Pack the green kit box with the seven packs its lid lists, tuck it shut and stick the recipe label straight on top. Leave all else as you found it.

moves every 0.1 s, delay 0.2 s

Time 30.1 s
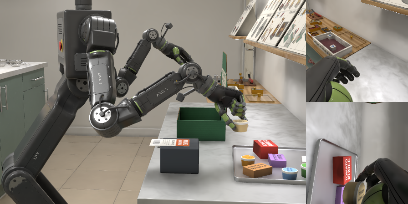C510 R563573593542577451576500565026t515518624i515573625m506545563r490542556l478541551e461569588 L540544794556573461442500418062t515491625i521415626m504414625r488414622l473412609e456568769

R472497558500495501500e497511519
R478499561500495500500e504513524
R485501563501495500500e510514529
R490502563501495500500e515513534
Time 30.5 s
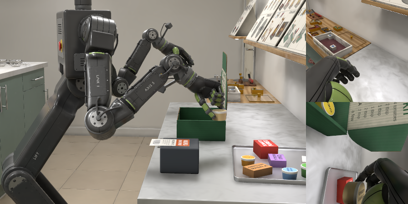C510 R550570615545576454571501570026t515518624i515573625m506545563r489542556l478542551e457573594 L540544794556573461442500418062t515491625i521415626m504414625r488414622l473412609e456568769

R494503564500495500500
R496504564500495500500
R498505564501495500500
R498505564501495500500e520503534
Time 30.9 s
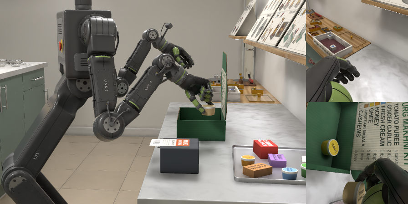C510 R546571639548576457567500574026t515518624i515573625m506545563r489542556l478542551e463579608 L540544794556573461442500418062t515491625i521415626m504414625r488414622l473412609e456568769

R498504559500495500500e527497522
R498504550500496500500e528495515
R498503537501497500500e523494510
R499502523e516495506
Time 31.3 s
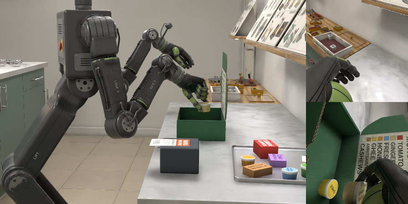C510 R545573668551576460561501579026t515518624i515573625m506545563r489542556l478542551e472580622 L540544794556573461443500418062t515491625i521415626m504414625r488414622l473412609e456568769

R499500511e509497502
R499500503501499500500
hold
hold
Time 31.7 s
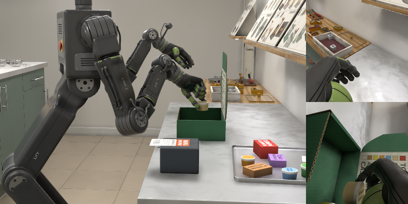C510 R545575682552576462559501581026t515518624i515573625m506545563r489542556l478542551e480579626 L540544794556573461442500418062t515491625i521415626m504414625r488414622l473412609e456568769

hold
hold
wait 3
R502508496
R503518494
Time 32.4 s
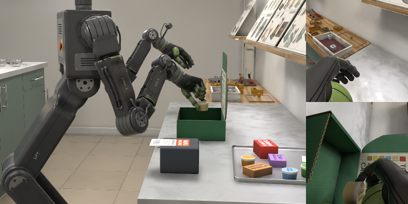C510 R545575683552577462558500581026t515518624i515573625m506545563r489542556l478542551e480579625 L540544794556573461442500418062t515491625i521415626m504414625r488414622l473412609e456568769

R503527494
R501532496500500500500
R500533498
R499530499500500500500
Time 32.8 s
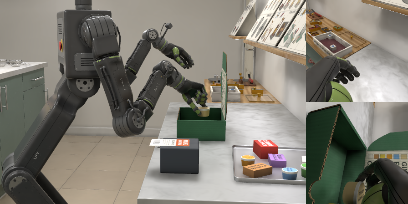C510 R546581682552577462558500581026t515518624i515573625m506545563r489542556l478542551e476579621 L540544794556573461442500418062t515491625i521415626m504414625r488414622l473412609e456568769

R499522499
R499513499t500511498i502488498r500501500
R500505499t500504500i501496500
R500501500t500499500i500501500r500499500
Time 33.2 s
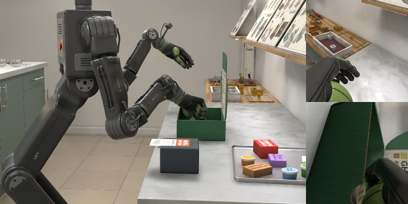C510 R546595681552577462558501581026t515518624i515573625m506545563r489542556l478542551e471580618 L540544794556573461442500418062t515491625i521415626m504414625r488414622l473412609e456568769

Rt500497500i499503500r500499500
Rt500495500i499505500
Rt500491500i500511500m500499505r500499504l500499504
R499499499t500494500i500508500m500498507l500499503
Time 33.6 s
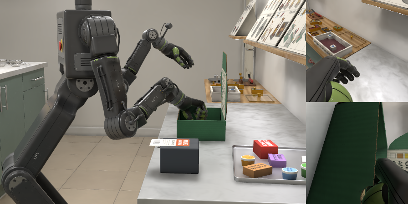C510 R547597681552577462558501581029t515516624i515575626m506545563r490542556l478542551e471580617 L540544794556573461442500418062t515491625i521415626m504414625r488414622l473412609e456568769

Rt500497500m500498508r500499507l501498506
R499498499m500500506l500500503
R499491499i500499500m500501504r500500504l500500503
R500482499m500501503l500500502
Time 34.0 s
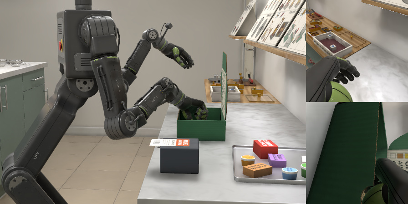C510 R546597681552577462558501581040t515509624i515584626m506543568r490541559l478541554e471580617 L540544794556573461442500418062t515491625i521415626m504414625r488414622l473412609e456568769

R500468500r500500502
R499456498i500501500r500500502l501499502
R499454492t500505500i500496500m500500499r500500501
R499459483500499501500t501500500i500501500m500500501r500500501
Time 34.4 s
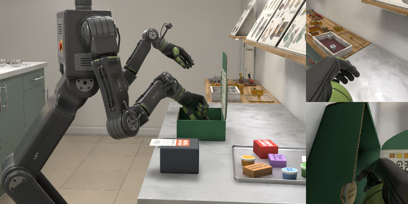C510 R547592681552577462558501581040t515509624i515584626m506543574r490541564l478540558e473580619 L540544794556573461442500418062t515491625i521415626m504414625r488414622l473412609e456568769

R499472468500498501500t501505500i501495500m500500499r500500499
R500485454501497501500t500499500i500501500m500500501r500500501
R500495443501497502500
R500499437501496502500r500500501
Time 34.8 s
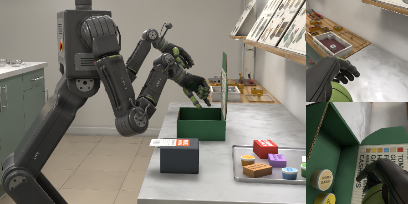C510 R546573674552577463557501582037t515511624i515583626m506543574r490540566l479539559e480577617 L540544794556573461442500418062t515491625i521415626m504414625r488414622l473412609e456568769

R501502435501496502500
R503503435501496502500
R506504436501495502500e466467447
R508504437501495502500e467468459
